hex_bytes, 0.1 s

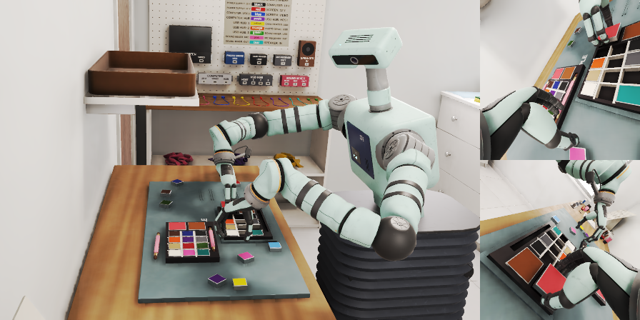R -3 578 1360, 0 100 0, 13 0 -99, 43, tips 13 9 105, 18 65 106, 3 65 105. L 16 567 1140, 0 100 -1, 94 0 -34, 46, tips 13 -10 105, 18 -69 105, 3 -69 105. Base. Camera 626, 2 31 95, 100 -5 0

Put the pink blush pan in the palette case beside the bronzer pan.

800800800800800800A6F8008008008008008008008008006B284780280180D8E16CE800800800800800800800800800800800800
